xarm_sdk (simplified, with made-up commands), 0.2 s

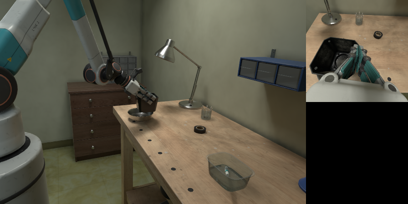R 719 -184 150, 55 -57 -61, -78 -60 -15, 2. Camera -295 -606 480, 89 35 -30, 38 -92 4
arm.set_servo_cartesian([719.2, -184.5, 150.0, -166.1, -51.3, -63.5])
arm.set_gripper_position(17)

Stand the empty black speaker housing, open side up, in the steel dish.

arm.set_servo_cartesian([739.0, -157.1, 144.2, -165.3, -51.3, -58.4])
arm.set_gripper_position(0)
